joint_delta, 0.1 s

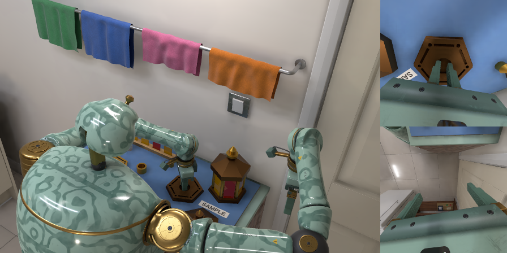R joints 129 76 -99 104 -132 140 -127, 412 -435 273, 0 -1 -100, 98 20 0, 110. L joints 90 6 -97 82 113 -98 60, 476 -26 36, 0 0 -100, 73 69 0, 16. Torso joints 317. Base. Camera -446 -561 1119, 70 39 -60, 52 -86 4

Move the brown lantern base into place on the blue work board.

R500501500503500500501500 L517560514562522474438515 B500500500
